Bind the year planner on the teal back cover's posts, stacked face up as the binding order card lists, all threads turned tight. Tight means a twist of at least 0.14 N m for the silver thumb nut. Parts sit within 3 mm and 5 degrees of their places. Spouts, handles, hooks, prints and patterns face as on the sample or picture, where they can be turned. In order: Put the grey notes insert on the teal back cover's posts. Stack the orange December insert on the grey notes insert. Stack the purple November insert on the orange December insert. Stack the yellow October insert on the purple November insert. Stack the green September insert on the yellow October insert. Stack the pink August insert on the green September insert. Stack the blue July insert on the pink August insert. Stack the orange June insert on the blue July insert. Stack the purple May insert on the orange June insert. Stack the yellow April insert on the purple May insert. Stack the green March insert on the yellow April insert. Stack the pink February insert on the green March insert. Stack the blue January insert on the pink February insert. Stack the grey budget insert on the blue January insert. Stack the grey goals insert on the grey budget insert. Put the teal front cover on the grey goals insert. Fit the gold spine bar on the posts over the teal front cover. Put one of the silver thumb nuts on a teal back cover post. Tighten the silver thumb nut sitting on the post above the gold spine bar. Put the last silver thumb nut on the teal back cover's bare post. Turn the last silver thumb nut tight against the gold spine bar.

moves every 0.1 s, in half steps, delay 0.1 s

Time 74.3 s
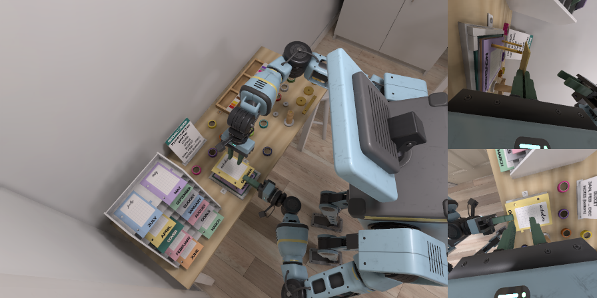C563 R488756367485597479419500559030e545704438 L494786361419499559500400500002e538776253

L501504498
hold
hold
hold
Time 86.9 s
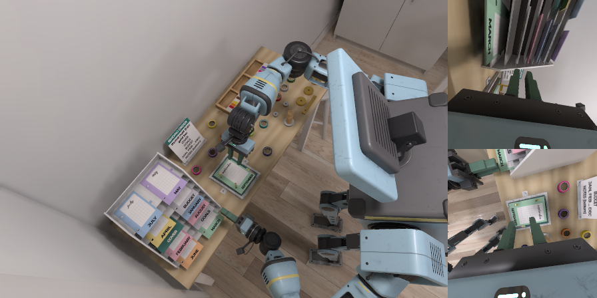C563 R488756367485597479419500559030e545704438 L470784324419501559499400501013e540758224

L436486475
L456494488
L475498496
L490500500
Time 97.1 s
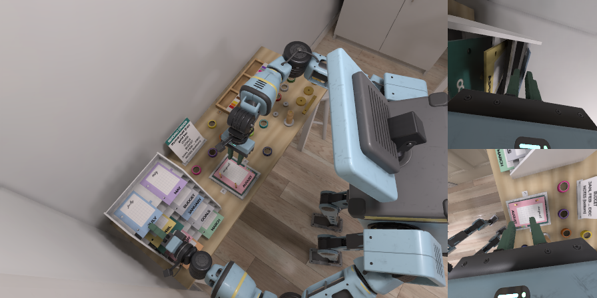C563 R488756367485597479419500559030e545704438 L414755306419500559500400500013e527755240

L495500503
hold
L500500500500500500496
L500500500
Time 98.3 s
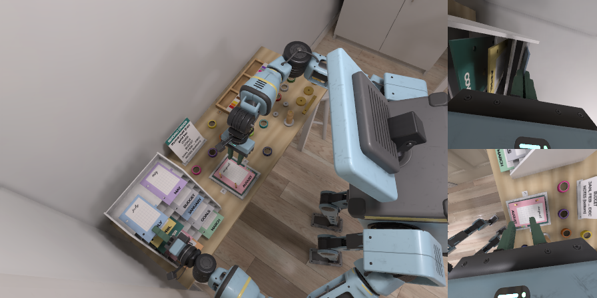C563 R488756367485597479419501559030e545704438 L419754302419500559500400499002e529754235

L587494438
L588494440
L586494448
L582494480
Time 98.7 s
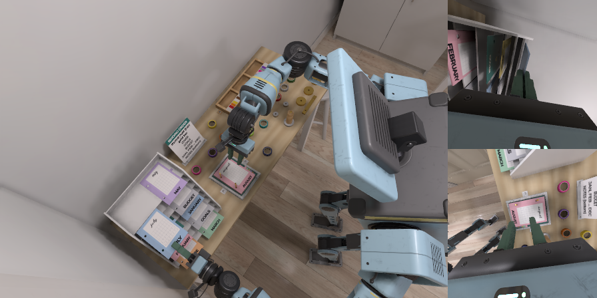C563 R488756367485597479419500559030e545704438 L437754289419500559499400499002e543748215

L575496518
L569500554
L569502574
L570504583
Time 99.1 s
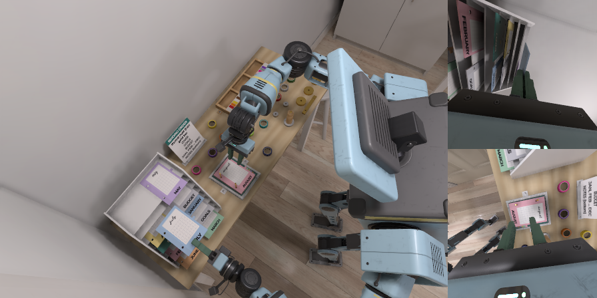C563 R488756367485597479419500559030e545704438 L453754294419500559500400499002e550742207

L570504586
L570504586
L570504586
L569508587
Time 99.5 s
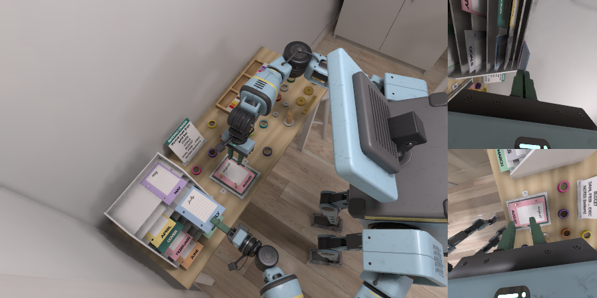C563 R488756367485597479419500559030e545704438 L468755313419500559500400499002e545743211

L567512586
L563522585
L557532586
L549546584
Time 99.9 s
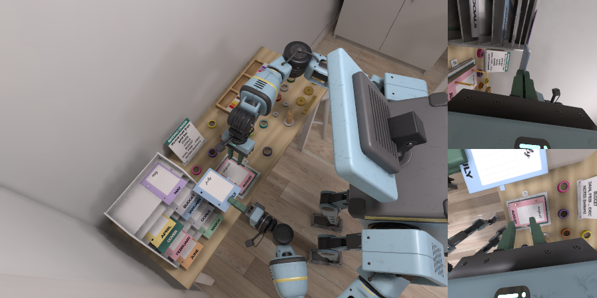C563 R488756367485597479419500559030e545704438 L482759332419499559500400500002e539753222

L543558582
L535568576e499562576
L528574571501500498500e504554572
L522574566
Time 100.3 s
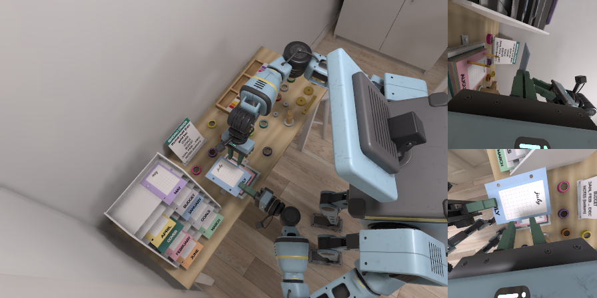C563 R488756367485597479419500559030e545704438 L491772349419499559501400500002e537767238

L520568559
L515552542
L507532526
L503518512
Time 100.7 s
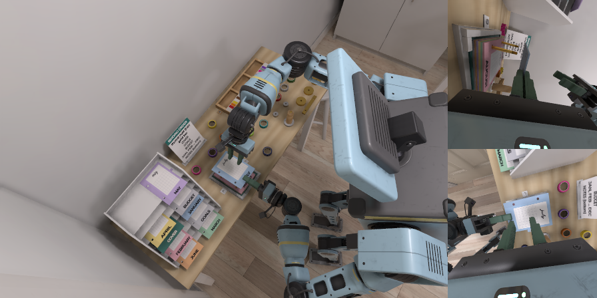C563 R488756367485597479419500559030e545704438 L495785360419499559500400499002e540777251

L502512504
hold
hold
L498500499
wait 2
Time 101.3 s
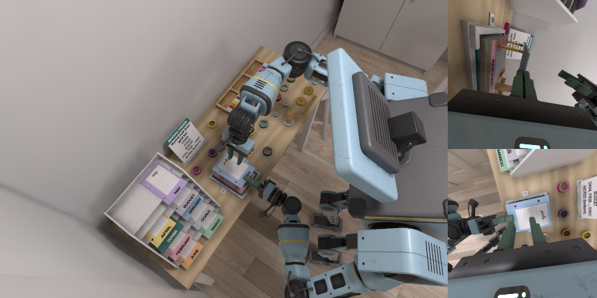C563 R488756367485597479419500559030e545704438 L495787361419500559500400499002e541778252

hold
L501502496500502500500
L499506492500504500500
L499514494
L500522500500502500500
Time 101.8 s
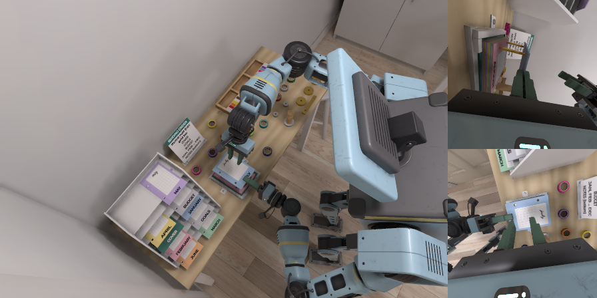C563 R488756367485597479419500559030e545704438 L495788360420500560500400499002e541778251

L500532503495500496500e499500504
L500538500492500491500
L500538500491502488500
L500536500493502487504
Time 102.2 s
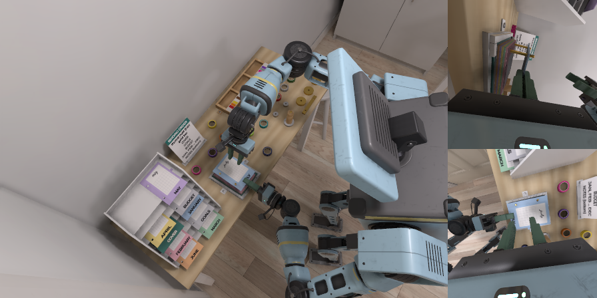C563 R488756367485597479419500559030e545704438 L495794360421503561498400502004e542778251

L500522500
hold
hold
hold
hold
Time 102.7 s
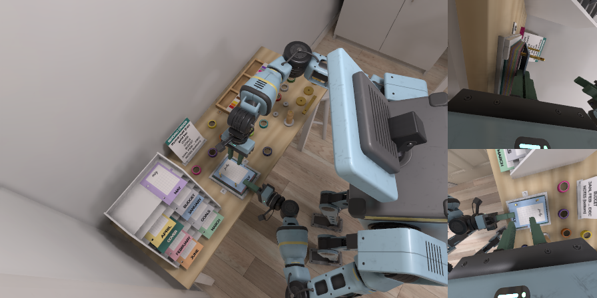C563 R488756367485597479419500559030e545704438 L494798360421509561493400505002e542778251

L502500501500500500510
L502500501500500500507
hold
hold
L505500497
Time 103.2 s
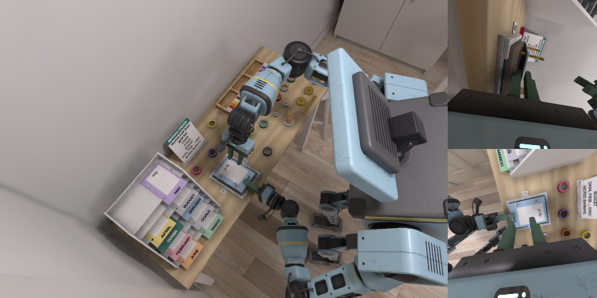C563 R488756367485597479419500559030e545704438 L495797360421508561493400505008e542778251

L514500488
L527502475
L538502458
L528502445
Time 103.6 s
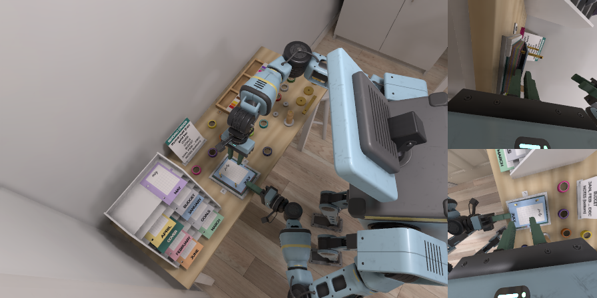C563 R488756367485597479419500559030e545704438 L499798356421509561493400505008e543778249

L495502435e507478442
L466504427502498501505e500466439
L447504418
L441502413502500504500
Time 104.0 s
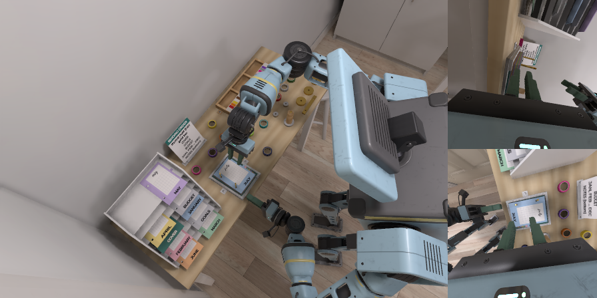C563 R488756367485597479419500559030e545704438 L498798344421508560493400505012e546774236

L440502412502500504500
L438504413502498504500e507460449
L438504413502498504500e506462457
L438504413502500504500e508464461
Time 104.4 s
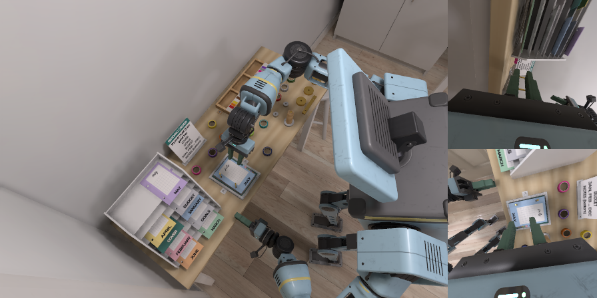C563 R488756367485597479419500559030e545704438 L483799322420505560496400503013e548766224

L440504412503500502500e509468466
L440504412503498502500e507472472
L438504413502498504500e502474478
L437504415502500504500e497476485
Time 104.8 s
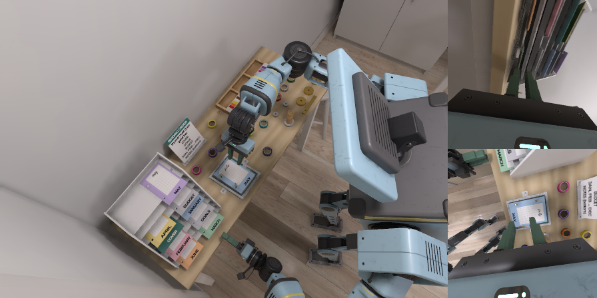C563 R488756367485597479419500559030e545704438 L470800303420503559498400501013e549758216

L436506417503500502500e493480492
L431504426e486484502
L430504440502500501500e477490513
L438504459e474494517
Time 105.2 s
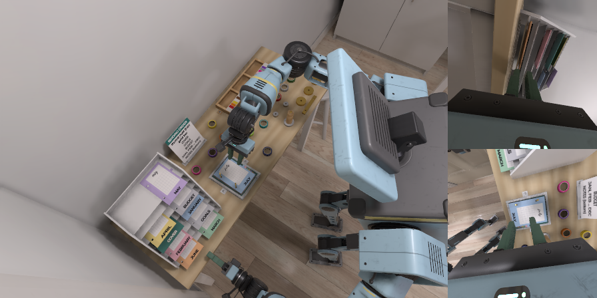C563 R488756367485597479419500559030e545704438 L456800286419500559500400500013e548754214

L456502478
L475500490
hold
L498500499
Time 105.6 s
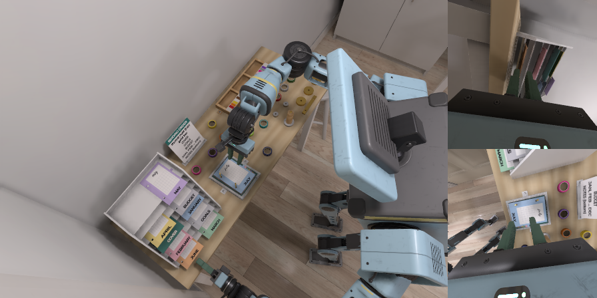C563 R488756367485597479419500559030e545704438 L448801281419500559500400500013e543753218

hold
hold
L488506509
L475510519
L470506525
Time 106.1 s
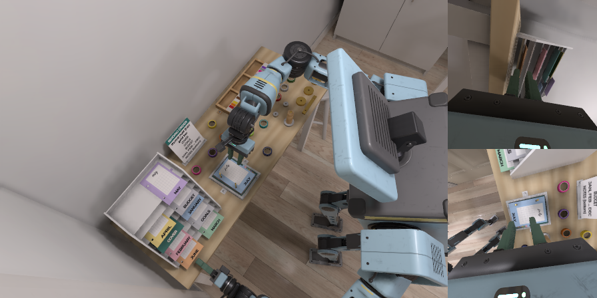C563 R488756367485597479419500559030e545704438 L447801282419500559500400500013e543754219

L473502522
L483500512
hold
hold
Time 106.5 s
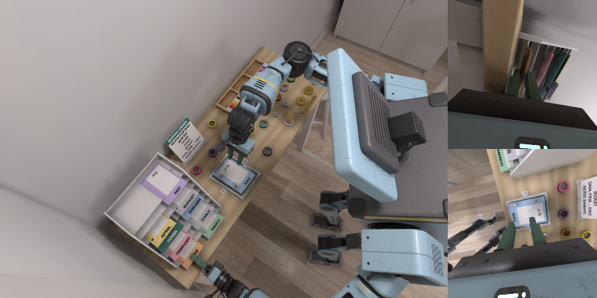C563 R488756367485597479419500559030e545704438 L441802286419500559500400500013e539756224

L500500500500500500496
hold
L500500500500500500496
L500500500500500500497
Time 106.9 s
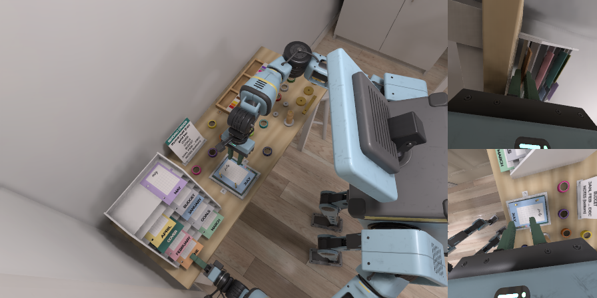C563 R488756367485597479419500559030e545704438 L441802286419500559500400500007e539756224

hold
L500502500500500500497
hold
hold
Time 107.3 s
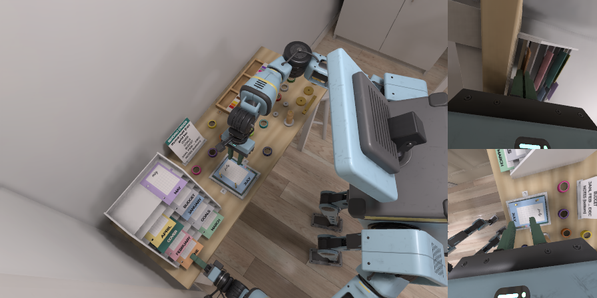C563 R488756367485597479419500559030e545704438 L441802286419499559501400500002e539756224

L501502498500500497504
L511502493
L524502483
L543500468
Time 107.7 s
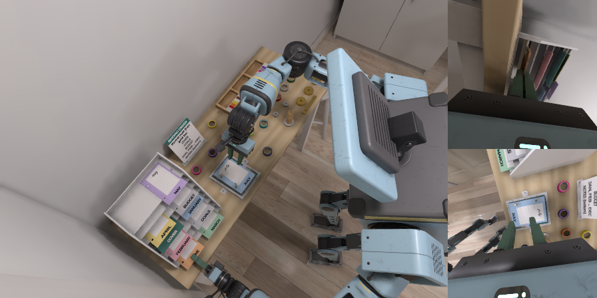C563 R488756367485597479419500559030e545704438 L442802285419500559500400500002e539755223

L560498453
L574496444
L581496439502500501500e550466443
L584494439e548462449
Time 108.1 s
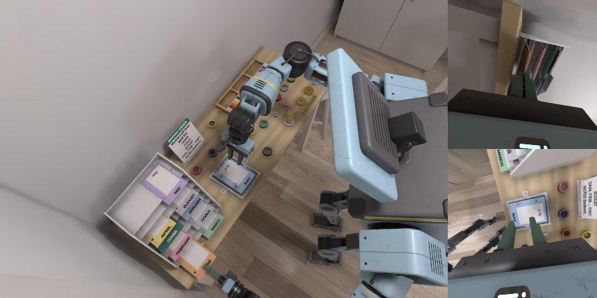C563 R488756367485597479419500559030e545704438 L456801275419501559499400500002e548752213

L582494445e549462454
L577492467e541466464
L573488494500500500500
L569480529
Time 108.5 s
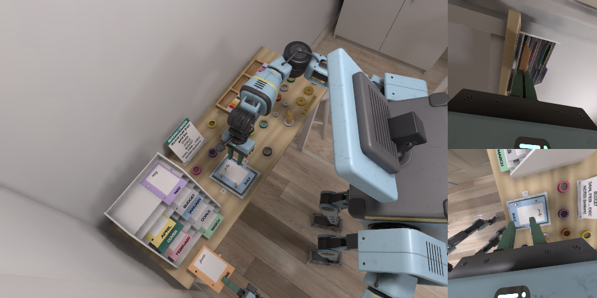C563 R488756367485597479419500559030e545704438 L474800266419500559500400500002e558744203

L567476558
L567474573
L566472575
L567472573
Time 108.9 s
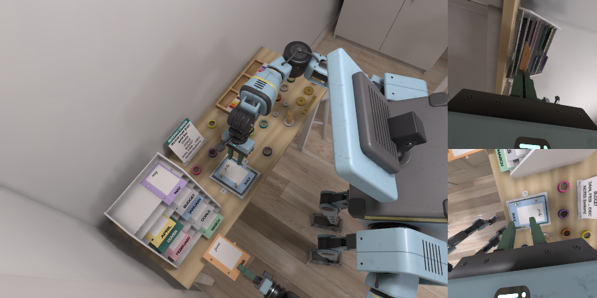C563 R488756367485597479419500559030e545704438 L488795278419500559500400500002e563741200

L569474574
L567474576
L565474576500498500500e490530515
L558474579
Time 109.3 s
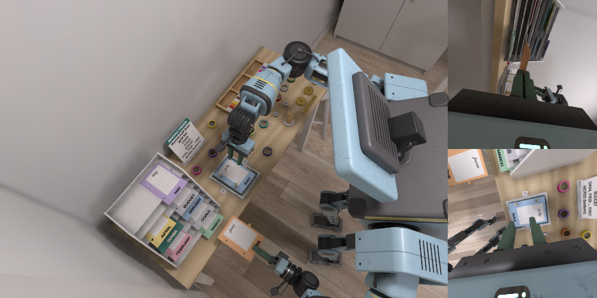C563 R488756367485597479419500559030e545704438 L503789294419500559500400500002e564745201

L550476585
L535482591
L517484598
L499492601e459568575
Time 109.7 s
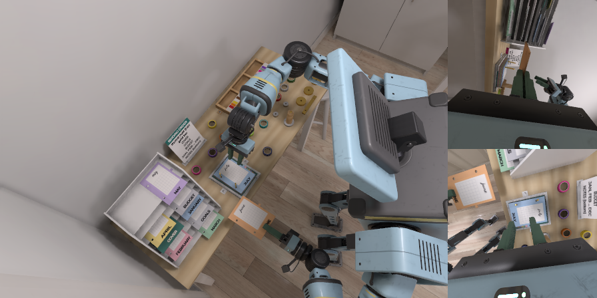C563 R488756367485597479419500559030e545704438 L512785314419500558500400500002e560756208

L482496600e453560583
L466500598e453552585
L457504593e456544585
L456506592e459534587
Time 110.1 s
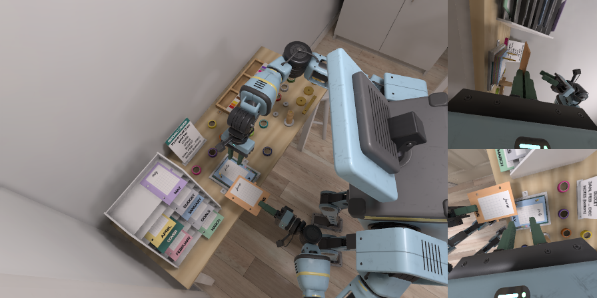C563 R488756367485597479419500559030e545704438 L508784335419499558500400500002e551770225

L454504591
L456504585
L462506574
L472502555
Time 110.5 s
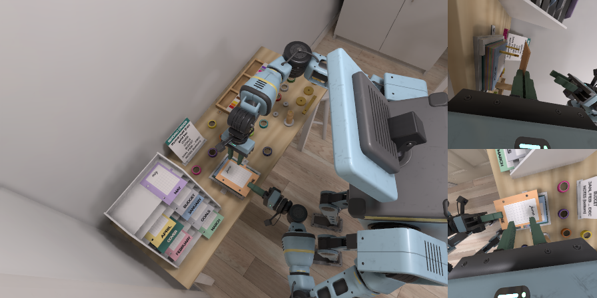C563 R488756367485597479419500559030e545704438 L498785354419499558501400499002e543776244

L484502533
L493504512
L498506503
L500506500
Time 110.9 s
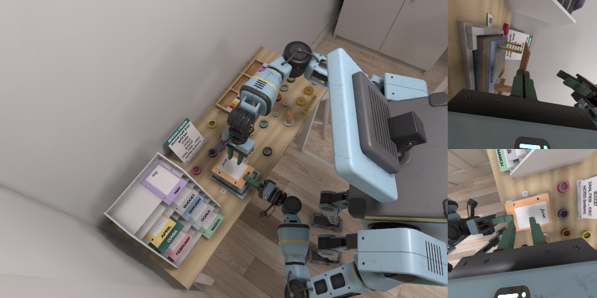C563 R488756367485597479419500559030e545704438 L495786361419499559500400500002e541778252

hold
hold
hold
L503502500500506500500
L504508501500510500500
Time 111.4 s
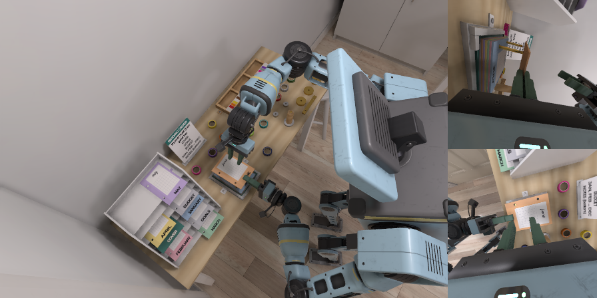C563 R488756367485597479419500559030e545704438 L495787361419500559500400500002e541778252

L502514501e495494493
L502522501
L500530500497500495500
L500542500493500487500
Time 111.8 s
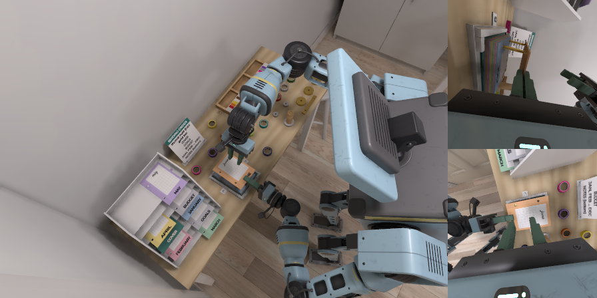C563 R488756367485597479419500559030e545704438 L495789361422498562501400499002e541777251

L500540500491500485504
L502536501491500485504
L502526501494502488504
L502514501496502492504
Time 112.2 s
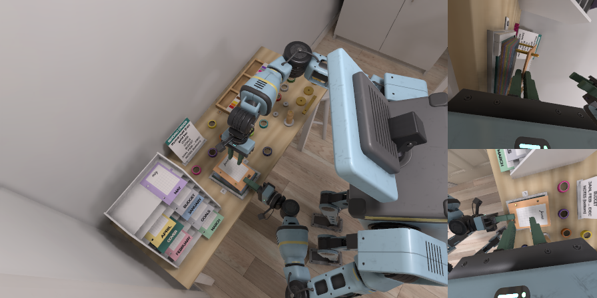C563 R488756367485597479419500559030e545704438 L495795361421504562497400503007e542778252

L502510501498500493504
L502508501498500493500
hold
hold
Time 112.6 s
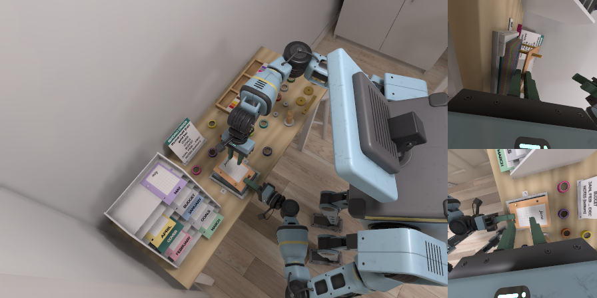C563 R488756367485597479419500559030e545704438 L495796361422506562496400504008e542778252

L501480498
L501460498
L498480499e487486494
L500516500498500499504
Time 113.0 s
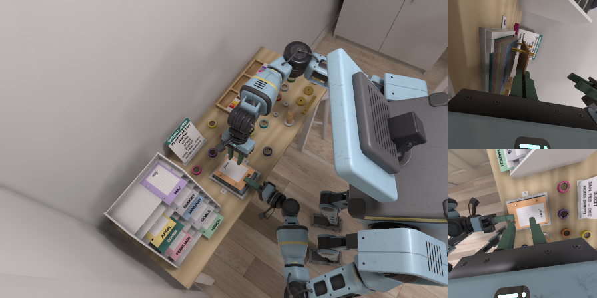C563 R488756367485597479419500559030e545704438 L495791361422508562493400505003e540777251

L500530500
L502526501
L500514500502500501504
L500506500
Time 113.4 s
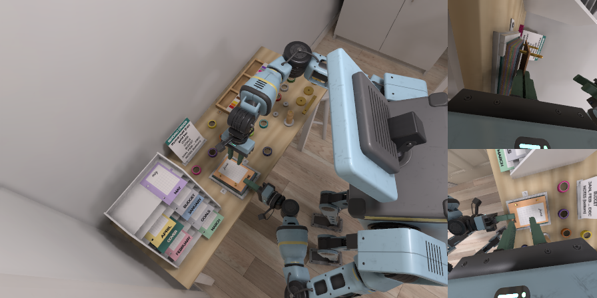C563 R488756367485597479419500559030e545704438 L495796360422509562493400505002e541778251

hold
hold
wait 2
L500500500500500500510
L500500500500500500507
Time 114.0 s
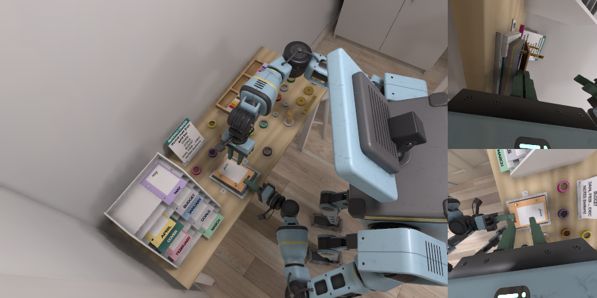C563 R488756367485597479419500559030e545704438 L495797360422508562494400505003e542778251

hold
hold
L505500497
L516500490
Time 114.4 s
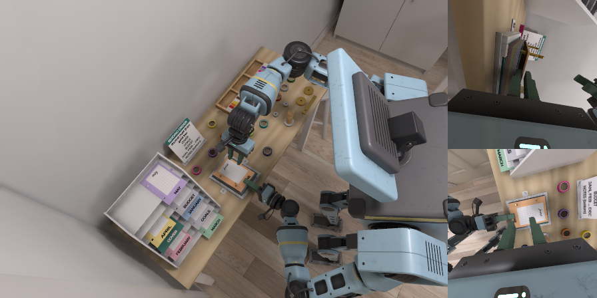C563 R488756367485597479419500559030e545704438 L495797360422508562494400505008e542778251

L529498477
L537496463
L519486459
L486472466
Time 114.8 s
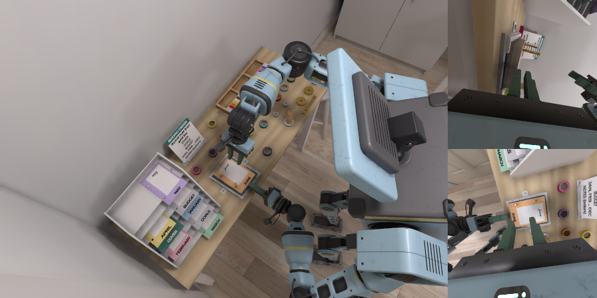C563 R488756367485597479419500559030e545704438 L501796355422508562493400505008e544778246

L451456469500500500505e472460468
L428446469502500501500e465450470
L416438467503498502500e467450471
L415436466502498504500e471452475
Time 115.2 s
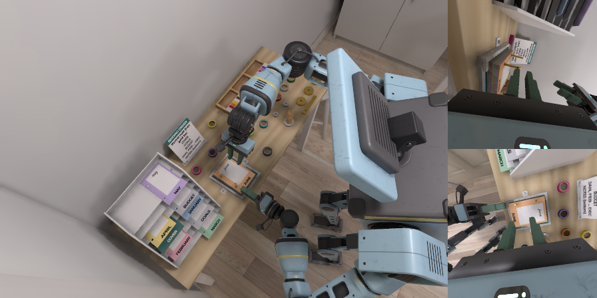C563 R488756367485597479419500559030e545704438 L490786348422507562494400504013e540771239

L415438466502498504500e473452476
L415438466502498504500
L416438467502498504500
L415436466502498504500
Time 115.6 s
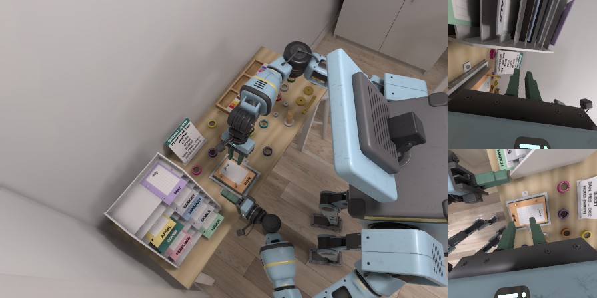C563 R488756367485597479419500559030e545704438 L471772340420504560497400502013e534761234

L414438468502498504500
L412440469503498502500
L413446472503498502500
L415454476
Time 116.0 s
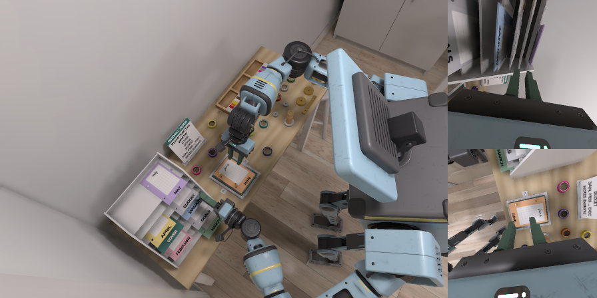C563 R488756367485597479419500559030e545704438 L452759333419501559499400500013e530752232

L428470484
L449484493
L472494501
hold
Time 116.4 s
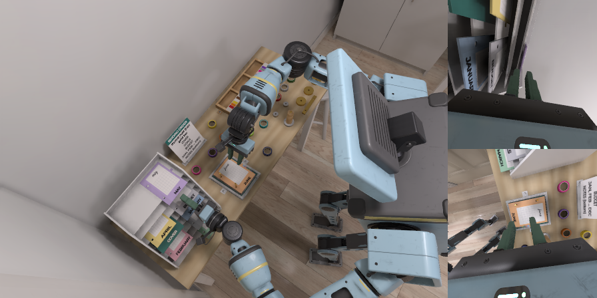C563 R488756367485597479419500559030e545704438 L440753330419500559500400499013e526747234

hold
hold
hold
L488504509
L476506517
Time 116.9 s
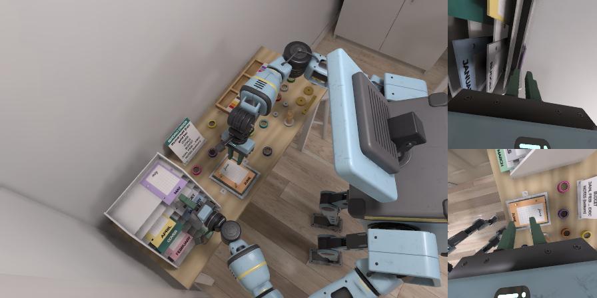C563 R488756367485597479419500559030e545704438 L438753331419500559500400499013e526747235

L471504523
L473502522
L482500514
hold
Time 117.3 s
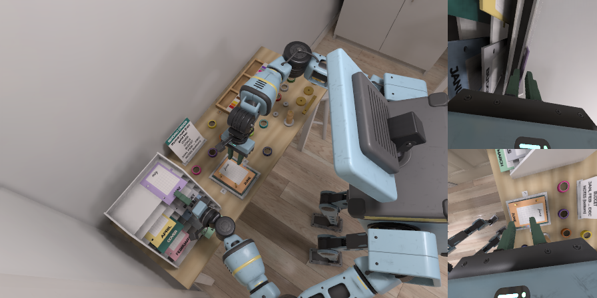C563 R488756367485597479419500559030e545704438 L433754335419500559500400500013e523748241

hold
L501502498500500500496
hold
L500500500500500500497
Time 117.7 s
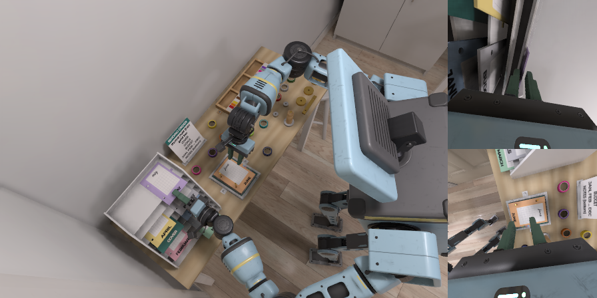C563 R488756367485597479419500559030e545704438 L432754335419500559500400499008e523748242

hold
L503500500500500500497
L511500493
L521500483
